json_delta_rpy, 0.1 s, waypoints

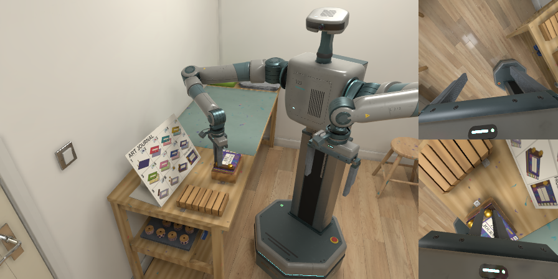R 453 -257 103, 0 0 -100, -28 -96 0, 24. L 473 311 349, 0 0 -100, 0 -100 0, 128. Base. Camera 1230 640 1013, -53 -65 -55, -76 65 -4

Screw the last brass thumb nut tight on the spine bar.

{"right": {"position": {"x": 0.4, "y": -0.3, "z": -0.3}, "rotation": {"roll": 0.0, "pitch": 0.1, "yaw": -47.0}, "grip": 0.12}, "left": {"position": {"x": -0.4, "y": -0.2, "z": 0.7}, "rotation": {"roll": 0.0, "pitch": -0.1, "yaw": 0.0}}, "base": {"forward": -0.2, "left": -0.2, "turn_left": 0.0}}
